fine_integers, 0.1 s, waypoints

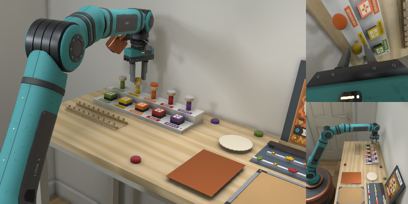R 895 206 905, 0 0 -100, -95 31 0, 41. Base. Camera -275 -630 1380, 78 51 -37, 56 -83 5
89528,20633,90505,18423,-25439,44,4117,0,0,0

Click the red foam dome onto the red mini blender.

88602,19884,92546,18511,-25384,-8,4117,-28,0,0
